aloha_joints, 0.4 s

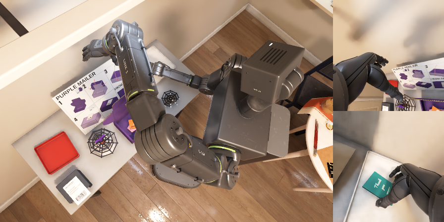R joints 2 12 1 85 -15 -60 61, 490 -346 25, 11 9 -99, 61 -79 0, 46, tips 13 -2 105, 13 77 101, 5 37 63, -8 34 56, -18 33 50. L joints 135 7 -116 78 104 -68 66, 568 -31 567, 0 0 -100, -100 0 0, 81, tips 13 10 103, 18 -89 104, 3 -90 105, -11 -90 102, -24 -88 86. Torso joints 879. Base. Camera 326 328 1194, -4 -37 -93, -95 -28 15
[2.355, 0.116, -2.026, 1.353, 1.815, -1.181, 1.156, 1.00, 0.013, 0.010, 0.103, 0.018, -0.089, 0.104, 0.003, -0.090, 0.105, -0.011, -0.090, 0.102, -0.024, -0.088, 0.086, 0.038, 0.217, 0.012, 1.484, -0.256, -1.043, 1.069, 0.57, 0.013, -0.002, 0.105, 0.013, 0.077, 0.101, 0.005, 0.037, 0.063, -0.008, 0.034, 0.056, -0.018, 0.033, 0.050, 0.879, 0.000, 0.000, 0.000]

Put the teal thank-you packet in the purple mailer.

[2.353, 0.114, -2.026, 1.349, 1.816, -1.181, 1.154, 1.00, 0.013, 0.010, 0.103, 0.018, -0.089, 0.104, 0.003, -0.090, 0.105, -0.011, -0.090, 0.102, -0.024, -0.088, 0.086, 0.047, 0.209, 0.009, 1.422, -0.274, -0.992, 1.087, 0.52, 0.013, 0.001, 0.102, 0.012, 0.076, 0.101, 0.005, 0.037, 0.062, -0.009, 0.034, 0.056, -0.017, 0.033, 0.050, 0.879, 0.000, 0.000, 0.000]
